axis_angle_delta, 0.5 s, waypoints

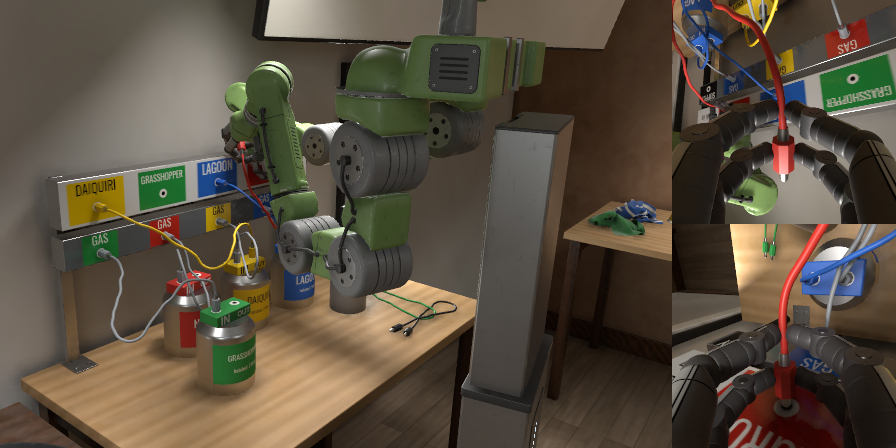R 648 -468 389, -15 -47 -87, 20 85 -50, 2, tips 18 -9 148, 18 9 147, -18 14 146, -18 -13 146. L 520 -98 521, 59 -51 -62, 70 71 8, 3, tips 18 7 147, 18 -11 148, -18 -14 146, -18 14 146. Base. Camera -244 1055 767, 40 -87 -28, -90 -43 4

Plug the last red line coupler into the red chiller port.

right position: 1.0 -0.1 0.1; rotation: -0.35 -0.56 0.75 0.7; gripper: 0.0; thumb: 0.0 4.0 -3.1; index: 0.0 -5.1 -4.6; middle: 0.0 -4.9 -3.9; ring: 0.0 4.9 -4.0
left position: 0.0 0.0 0.0; rotation: 0.81 0.21 -0.55 0.1; gripper: 0.0; thumb: 0.0 -1.9 -0.9; index: 0.0 2.7 -1.4; middle: 0.0 2.4 -1.1; ring: 0.0 -2.3 -1.1
base: 0.0 0.0 0.0
